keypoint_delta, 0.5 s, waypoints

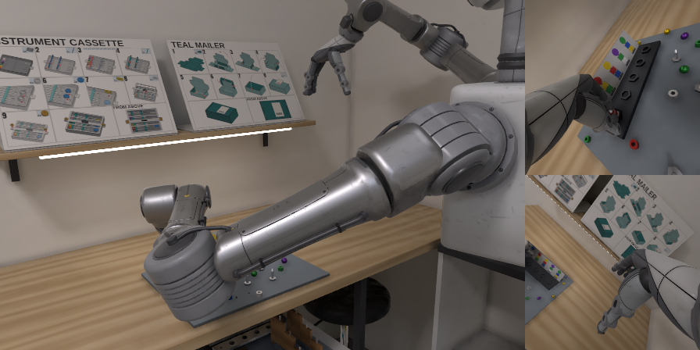R 171 45 1179, 0 100 0, -73 0 69, 104, tips 9 -10 133, 25 112 135, 7 113 135, -11 113 131. L -196 464 985, 1 100 2, -8 2 -100, 0, tips 18 -40 122, 19 -65 123, 7 -48 70, -11 -46 62. Base. Camera 497, -1 23 97, 100 2 0

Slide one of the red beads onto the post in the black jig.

R501500500499500500499500500t500500500 L500504500500500500500500500t500498499i500502499m500500500r500500500 B500500500
